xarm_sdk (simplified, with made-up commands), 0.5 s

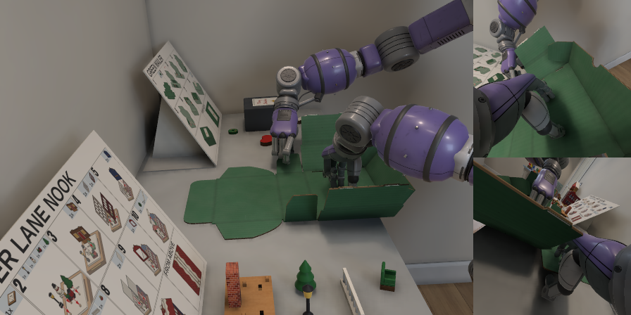R 602 -185 786, 5 18 -98, 24 95 19, 28, tips 16 17 106, 16 77 107, 6 44 74, -10 40 66. L 503 -4 797, 2 0 -100, -13 99 0, 64, tips 15 -5 124, 23 -85 125, 6 -83 125, -10 -40 65. Base. Camera 707 864 1273, 2 -92 -40, -100 1 -7
right.set_servo_cartesian([601.7, -185.0, 786.4, 169.3, 0.2, 166.0])
right.set_gripper_position(246)
right.move_thumb(16.2, 17.3, 106.4)
right.move_index(16.1, 76.6, 107.4)
right.move_middle(6.3, 43.6, 74.1)
right.move_ring(-10.2, 40.4, 66.1)
left.set_servo_cartesian([503.5, -3.8, 796.8, -179.9, 1.0, -172.5])
left.set_gripper_position(566)
left.move_thumb(15.2, -5.2, 124.4)
left.move_index(23.1, -85.0, 124.8)
left.move_middle(6.4, -83.3, 124.7)
left.move_ring(-10.4, -40.4, 64.8)
base.move(0.0, 0.0, 0.0)

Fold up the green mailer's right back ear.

right.set_servo_cartesian([603.9, -149.7, 813.9, 164.5, -0.1, 166.1])
right.move_thumb(16.1, 17.0, 106.3)
right.move_index(15.8, 76.7, 107.4)
right.move_middle(6.3, 43.6, 74.2)
right.move_ring(-10.2, 40.4, 65.4)
left.set_servo_cartesian([501.2, -1.8, 782.9, -180.1, 0.6, -172.6])
left.set_gripper_position(554)
left.move_thumb(15.4, -8.0, 124.8)
left.move_index(23.3, -85.8, 125.1)
left.move_middle(6.5, -85.8, 124.7)
left.move_ring(-10.4, -40.4, 64.0)
